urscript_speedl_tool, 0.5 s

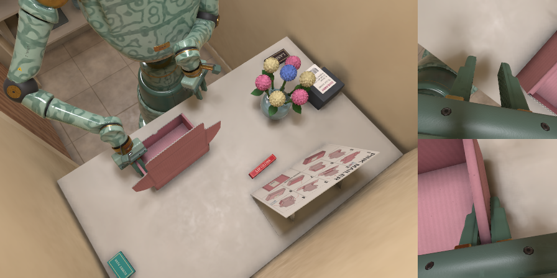R -251 1116 294, 38 79 -47, -78 0 -63, 9. L -39 1025 571, 20 97 -14, -43 -4 -90, 30. Base. Camera 1148, -1 94 35, 100 1 0

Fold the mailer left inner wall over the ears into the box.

speedl(in_tool([0.015, -0.014, 0.010, -0.23, -0.01, 0.31]), a=5) # right
rq_move(239) # right
speedl(in_tool([0.091, -0.216, 0.015, 0.15, -0.06, -0.61]), a=5) # left
rq_move(186) # left
set_base([0.000, 0.000, 0.000])
